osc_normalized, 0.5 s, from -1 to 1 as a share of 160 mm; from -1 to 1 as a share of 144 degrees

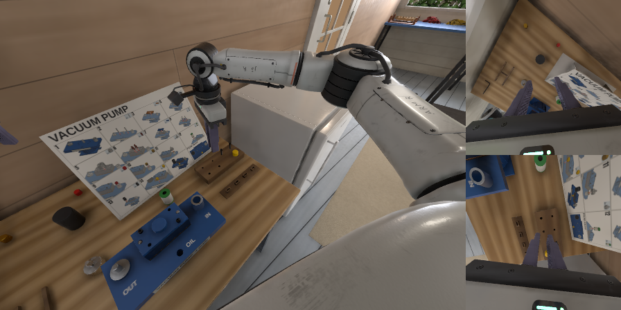R 545 -150 926, 0 0 -100, 100 3 0, 17. L 540 282 1088, 0 0 -100, 91 -41 0, 54. Base. Camera 143 -34 1308, 63 -29 -72, -42 -91 0

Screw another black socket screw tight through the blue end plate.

[0.326, -0.263, -0.275, 0.000, 0.002, 0.257, 0.73, 0.000, 0.000, 0.000, 0.000, 0.000, 0.000, 0.15, 0.000, 0.000, 0.000]
